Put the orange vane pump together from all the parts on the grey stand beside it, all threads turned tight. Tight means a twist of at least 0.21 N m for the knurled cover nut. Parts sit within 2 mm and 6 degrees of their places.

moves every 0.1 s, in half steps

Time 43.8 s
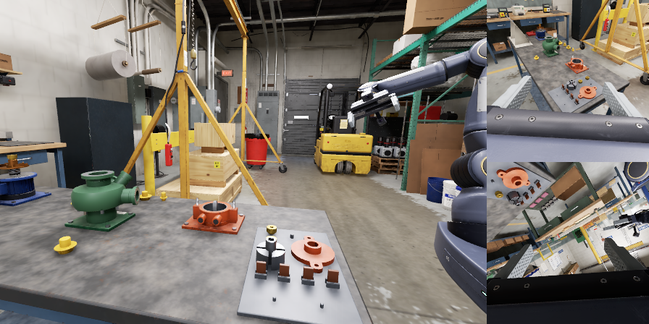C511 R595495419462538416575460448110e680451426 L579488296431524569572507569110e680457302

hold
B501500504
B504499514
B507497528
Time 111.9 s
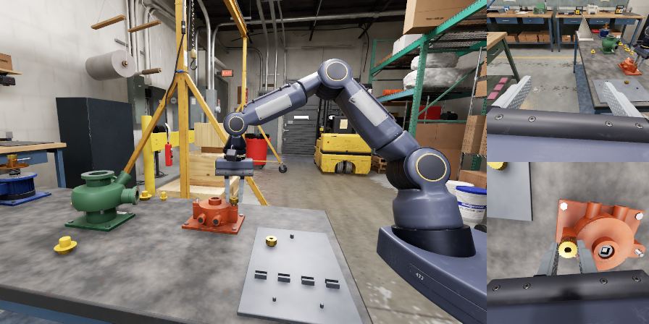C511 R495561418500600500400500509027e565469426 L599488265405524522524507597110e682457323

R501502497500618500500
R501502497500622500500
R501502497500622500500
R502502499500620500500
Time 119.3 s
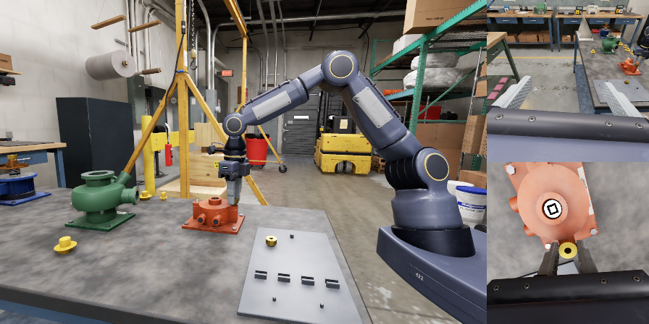C511 R495562419500600500553500585026e564466413 L598488265405524522524507597110e682457323

R503498498500612500500
R503498498499612498500
R503498498499610498500
R501498497500610500500
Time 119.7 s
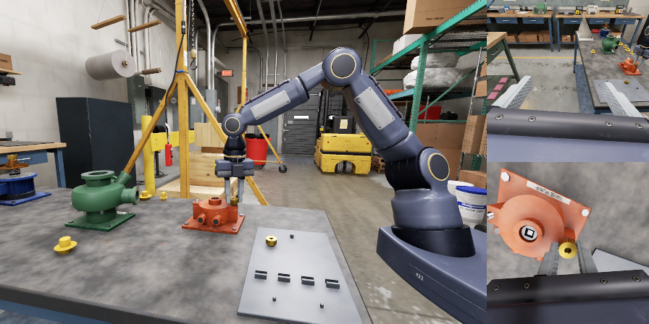C511 R495562419500600500598500519026e563466408 L598488265405524522524507597110e682457323

R501498497500612500500
R501498497500610500500
R501498497500614500500
R501498497500612500500
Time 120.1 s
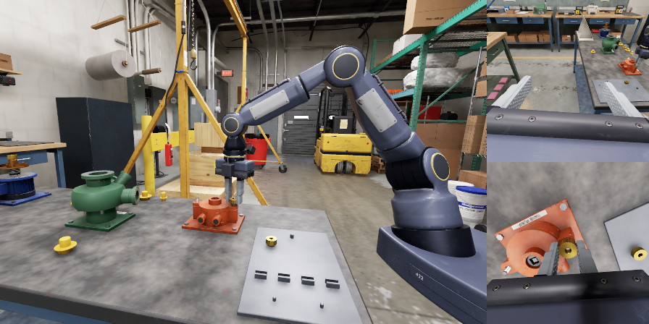C511 R495562419500600500580500440026e562466401 L599488265405524522524507597110e682457323

R501498497500606500510
R501498497500566500507
hold
hold
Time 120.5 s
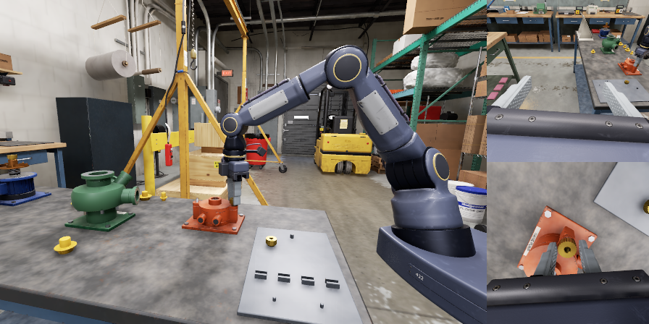C511 R495562418500600500540500409036e561467396 L599488265405524522524507597110e682457323

hold
R503500501500500500500
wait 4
R501498502
hold
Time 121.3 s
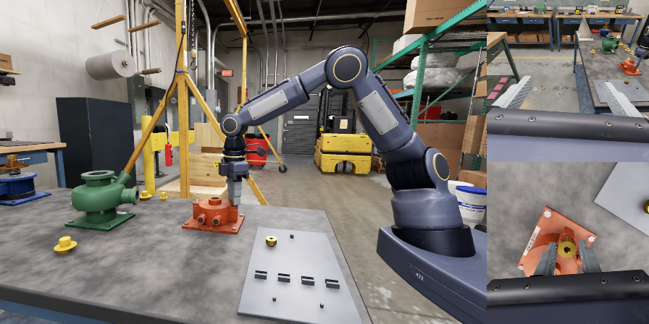C511 R495562418500600500541500409033e561467396 L599488265405524522524507597110e682457323

hold
hold
R503498501500454500500
R503498501500408500500
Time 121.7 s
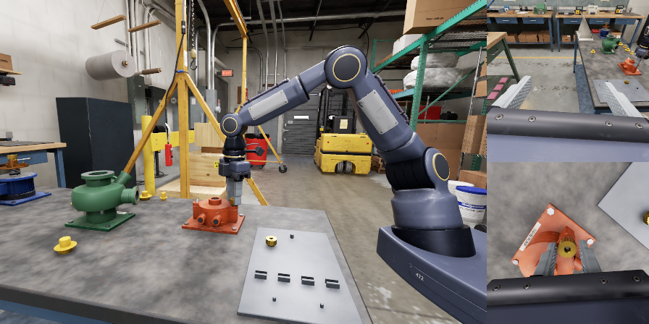C511 R495562418500600500561500421033e561467398 L599488265405524522524507597110e682457323

R503498501500390500500
R502498499500390500500
R502498499498388501500
R503498501498388501500
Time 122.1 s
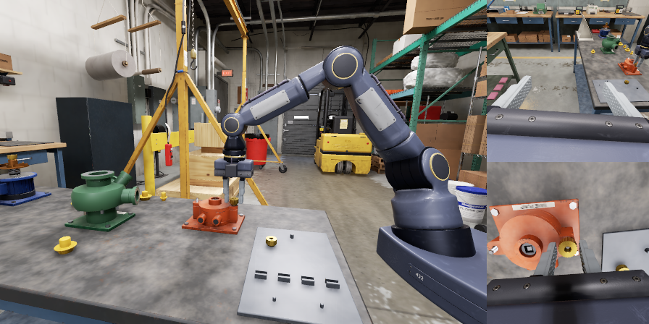C511 R495562418500600500600500491033e562466405 L599488265405524522524507597110e682457323

R503498501500388500500
R502498499500390500500
R500498500500392500500
R501500502500390500500
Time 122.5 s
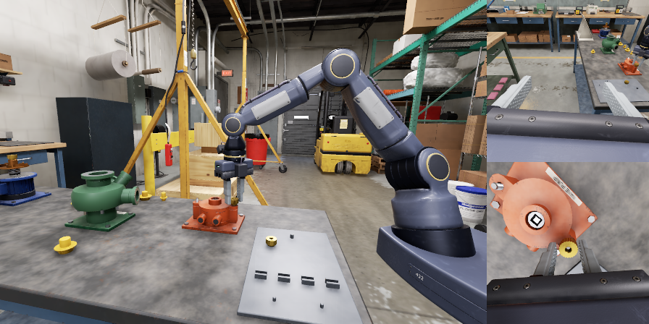C511 R495562418500600500573500568033e563466411 L599488265405524522524507597110e682457323

R503500501500388500500
R503498501500390500500
R502498499498390501500
R502498499498390501500
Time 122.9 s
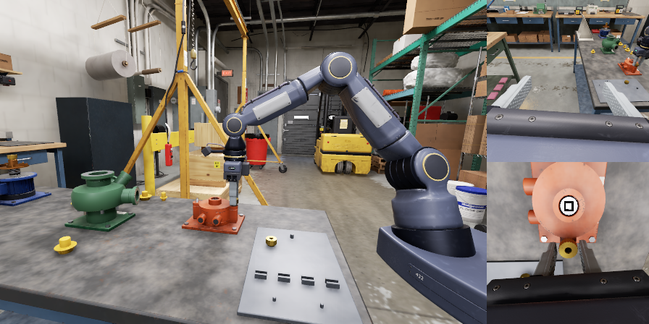C511 R495562418500600500500500600033e564467417 L599488265405524522524507597110e682457323

R502498499500388500500
R502498499500388500500
R502498499500390500500
R503498501500390500500
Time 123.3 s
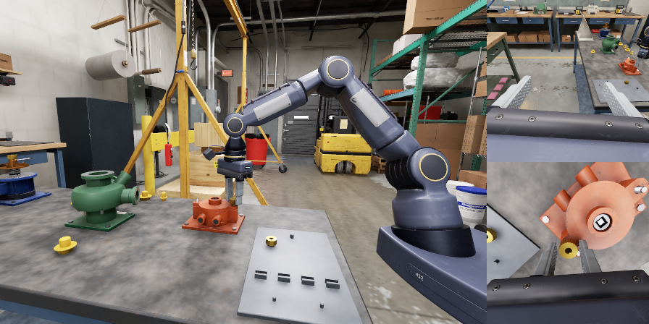C511 R495562418500600500426500568033e565468422 L599488265405524522524507597110e682457323

R503498501500388500500
R501498502500386500500
R502498499500386500500
R502500499498388501500
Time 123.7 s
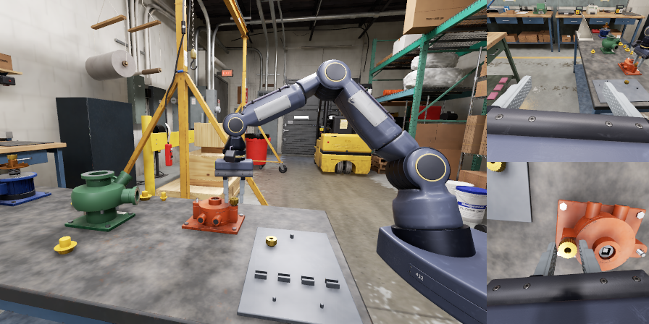C511 R495562418500600500400500491033e565470426 L599488265405524522524507597110e682457323

R502500499498388501500
R503498501500388500500
R502498499500390500500
R502498499500396500484
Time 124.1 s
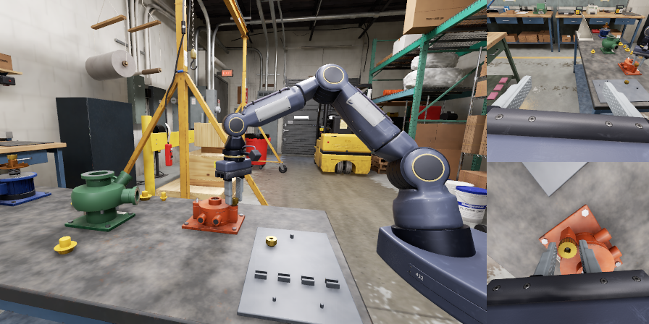C511 R495562418501600500440500420033e565471431 L599488265405524522524507597110e682457323

R502500499500436500500
R502500499498478501500
hold
R502498499500508500500
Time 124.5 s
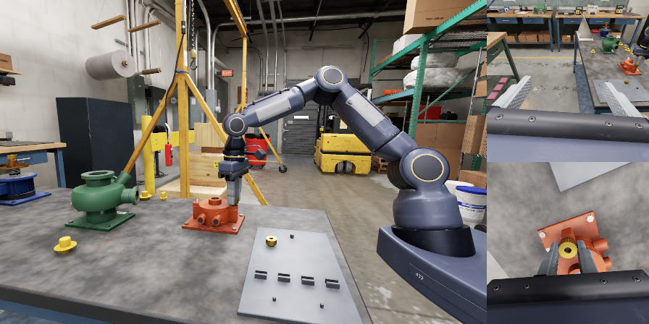C511 R495562418500600500456500410027e565472432 L599488265405524522524507597110e682457323

R502498499500546500500
R502500499501588502500
R502500499501608502500
R502500499500612500500
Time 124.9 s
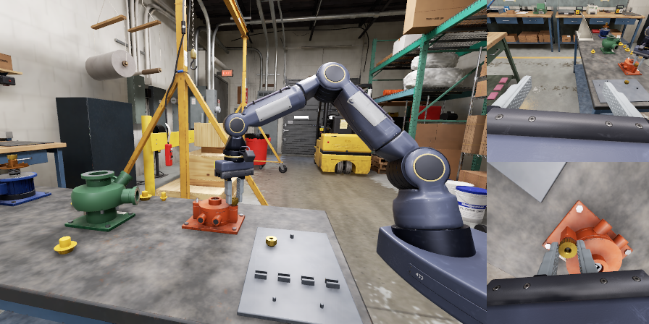C511 R495562418500600500411500454027e565471429 L599488265405524522524507597110e682457323

R502498499500612500500
R502498499500612500500
R502498499500612500500
R502498499500612500500
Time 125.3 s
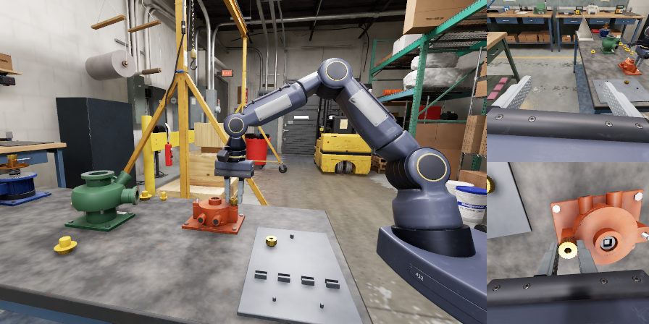C511 R495562418500600500406500535026e565469425 L599488265405524522524507597110e682457323

R502498499500612500500
R502498499500612500500
R502498499500612500500
R502498499500612500500
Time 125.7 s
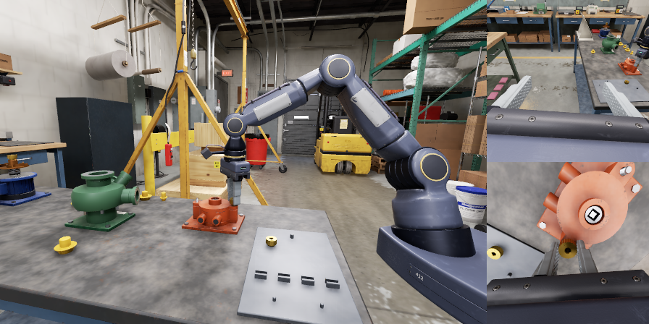C511 R495562418500600500463500593026e565467420 L599488265405524522524507597110e682457323

R502498499500612500500
R502498499500610500500
R502498499500610500500
R503498498500612500500
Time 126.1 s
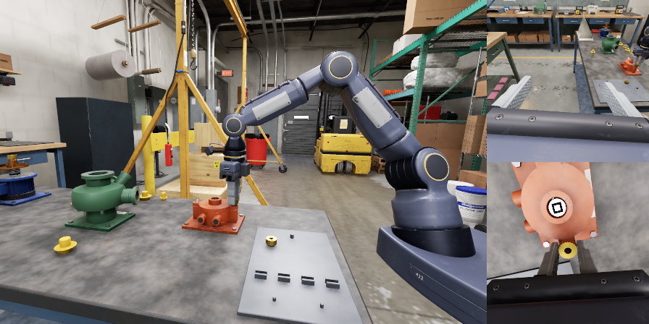C511 R495562419500600500544500590026e564467415 L599488265405524522524507597110e682457323

R503498498500612500500
R502500499500612500500
R502500499500610500500
R502500499500610500500
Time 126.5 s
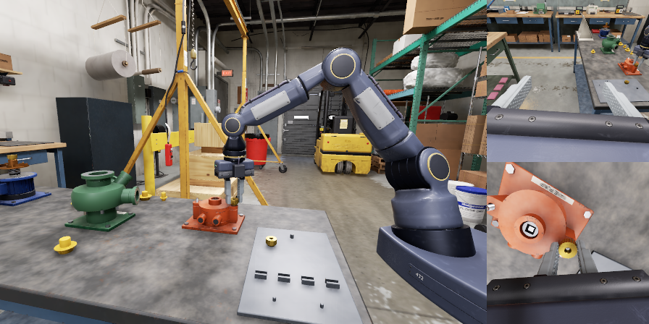C511 R495562419500600500596500529026e563466409 L599488265405524522524507597110e682457323

R502500499500612500500
R502500499500612500500
R502500499500610500500
R502500499500612500500
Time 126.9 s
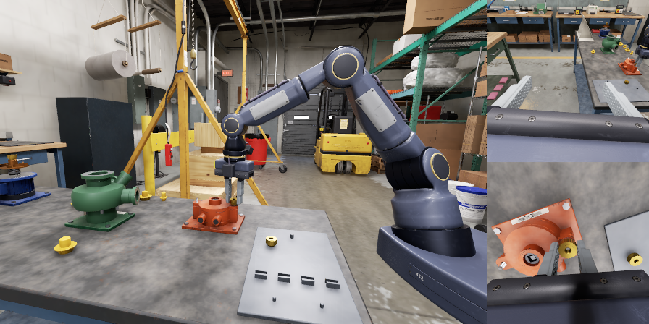C511 R495562419500600500585500448026e562466403 L599488265405524522524507597110e682457323

R501500497500612500500
R501498497500602500510
R501498497500566500507
hold
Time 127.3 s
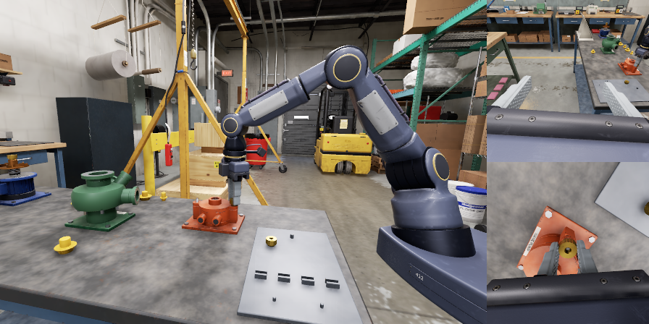C511 R495562419500600500540500409026e561467397 L599488265405524522524507597110e682457323

hold
hold
hold
R504500502500500500500
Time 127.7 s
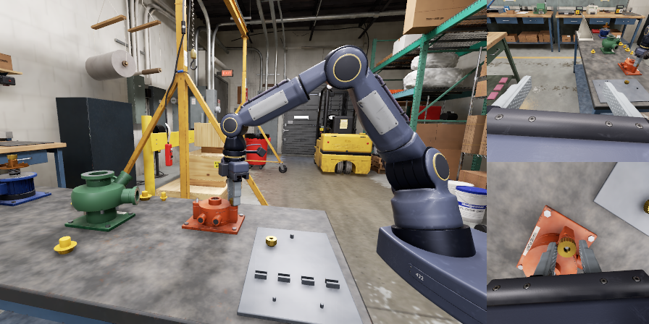C511 R495562418500600500541500409033e561467396 L599488265405524522524507597110e682457323

hold
hold
hold
R500498500500454500500
R500498500500408500500
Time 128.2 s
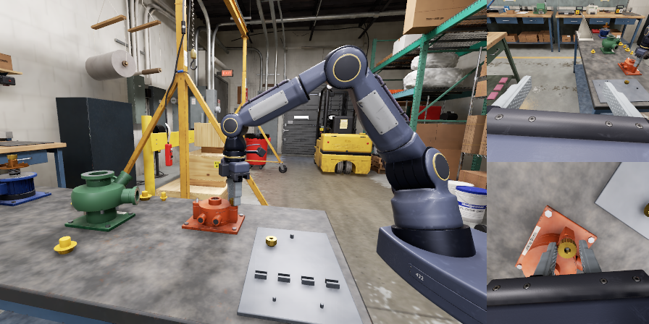C511 R495562418500600500552500414033e561467398 L599488265405524522524507597110e682457323

R503498501500388500500
R503498501500390500500
R503498501500390500500
R502498499500388500500
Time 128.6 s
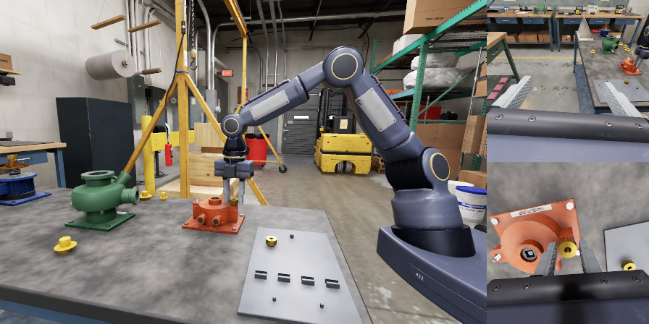C511 R495562418500600500598500480033e562466405 L599488265405524522524507597110e682457323

R503498501500388500500
R503498501498392501500
R500498500498390501500
R500498500500390500500
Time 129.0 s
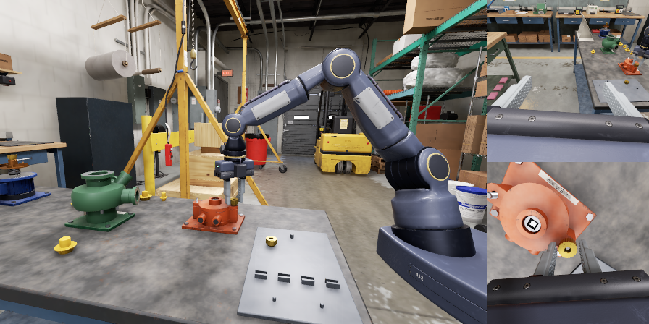C511 R495562418500600500580500559033e563466411 L599488265405524522524507597110e682457323

R502498499500388500500
R503498501500388500500
R503500501500390500500
R502500499500388500500
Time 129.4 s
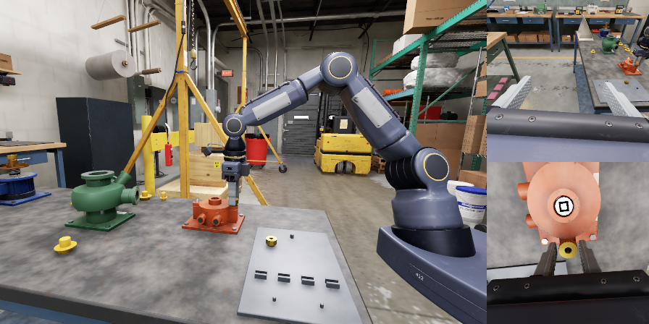C511 R495562418500600500510500599033e564467417 L599488265405524522524507597110e682457323

R502498499500388500500
R502498499500390500500
R503498501500388500500
R503498501500390500500
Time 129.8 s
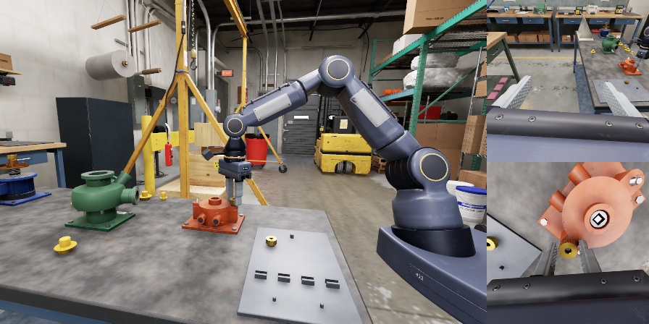C511 R495562418500600500434500575033e565468422 L599488265405524522524507597110e682457323

R502498499500388500500
R502498499500390500500
R502498499498388501500
R502498499498390501500
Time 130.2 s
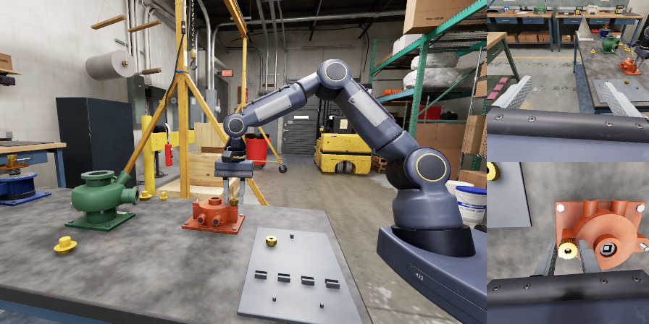C511 R495562418500600500400500501033e565469426 L599488265405524522524507597110e682457323

R503498501500388500500
R503500501500390500500
R500500500500390500500
R502498499500396500484
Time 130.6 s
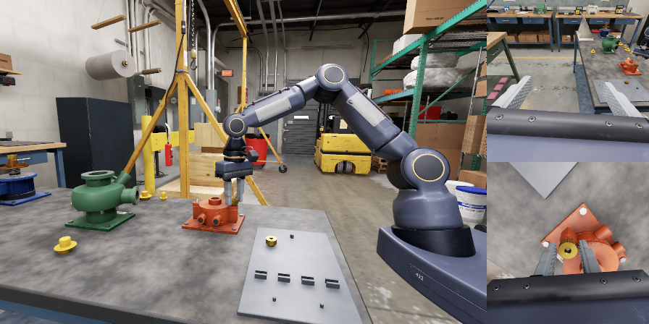C511 R495562418500600500432500427033e565472431 L599488265405524522524507597110e682457323

R502498499500434500500
hold
hold
hold
hold
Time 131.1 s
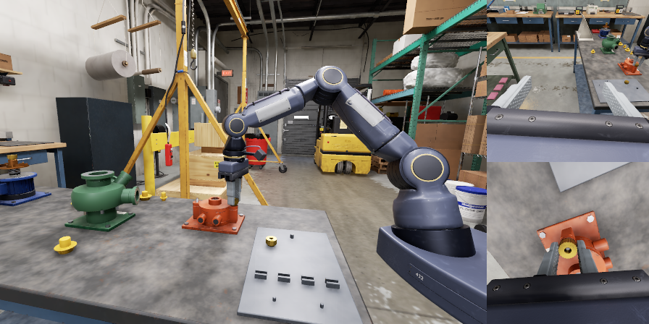C511 R495562418500600500456500410027e565472432 L599488265405524522524507597110e682457323

R502498499500508500500
R502500499500546500500
R502500499500588500500
R502500499500606500500
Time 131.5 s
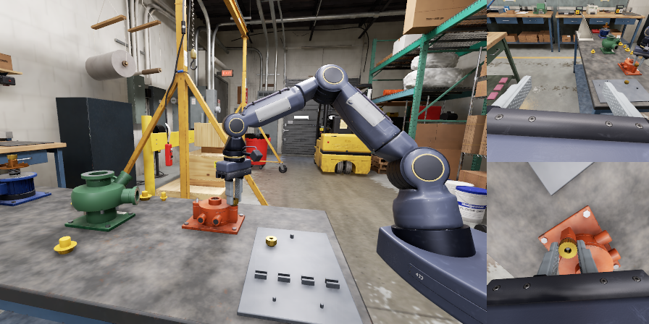C511 R495562418500600500429500429027e565471430 L599488265405524522524507597110e682457323

R502500499500612500500
R502500499501610502500
R502500499501612502500
R502500499500612500500
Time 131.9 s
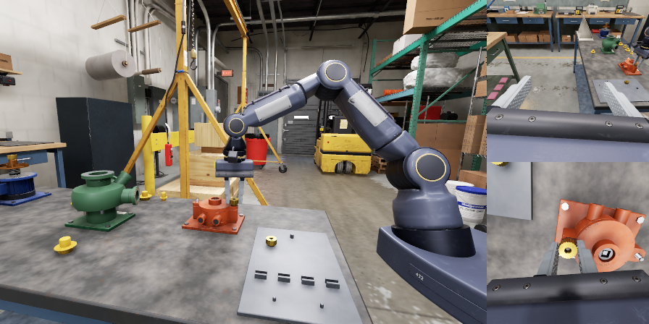C511 R495562418500600500400500505027e565469426 L599488265405524522524507597110e682457323

R502500499500612500500
R502500499500612500500
R502500499500612500500
R502500499500612500500
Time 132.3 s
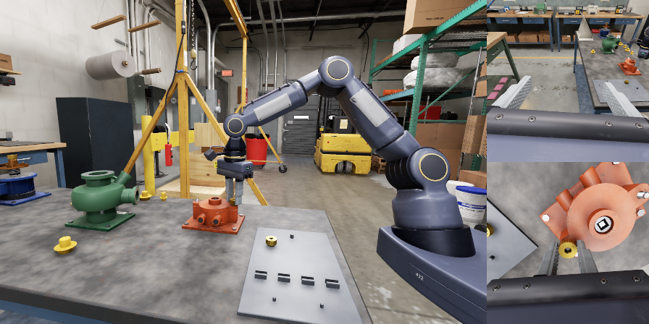C511 R495562418500600500436500577027e565468421 L599488265405524522524507597110e682457323

R502500499500612500500
R502500499500610500500
R502500499500612500500
R502500499500610500500
